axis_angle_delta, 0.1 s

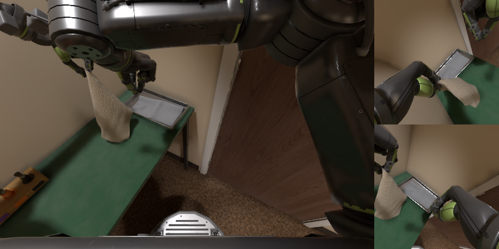R 428 145 290, 5 13 -99, 96 -29 1, 0, tips 14 42 124, 24 49 125, 6 52 125, -10 41 61, -21 40 55. L 509 314 288, -1 0 -100, -73 68 1, 0, tips 15 -41 124, 25 -50 126, 6 -51 125, -10 -43 56, -22 -42 51. Base. Head 0 52. Camera 98 3 553, 62 0 -79, 0 -100 0

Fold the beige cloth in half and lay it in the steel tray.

right position: 0.0 0.0 0.0; thumb: 0.0 0.4 -0.2; index: 0.1 0.1 0.0; middle: 0.0 -0.1 0.0; ring: 0.0 0.0 0.0; little: 0.0 0.0 0.0
left position: 0.0 0.0 0.0; thumb: 0.1 -1.1 -0.5; index: -0.3 0.7 -0.3; middle: -0.1 0.6 -0.3; ring: 0.0 0.0 0.0; little: 0.0 0.0 0.0
base: 0.0 0.0 0.0
head: -0.1 -0.1
